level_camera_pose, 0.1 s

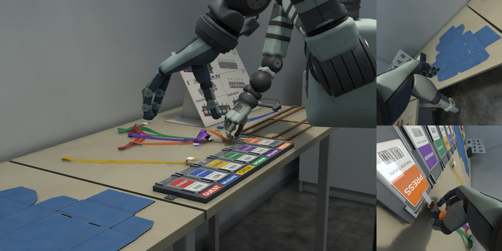R 134 412 1482, -22 96 19, -66 0 -75, 8, tips 13 24 91, 15 51 93, 5 38 53, -8 36 47. L -10 156 716, 0 100 0, 98 0 -20, 81, tips 13 10 103, 18 -89 104, 3 -90 105, -11 -90 102. Base. Camera 427, 0 24 97, 100 2 0
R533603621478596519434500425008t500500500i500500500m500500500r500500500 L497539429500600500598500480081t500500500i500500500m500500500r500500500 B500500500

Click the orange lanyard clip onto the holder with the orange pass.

R533603620478596519434500425000t500502499i500498499
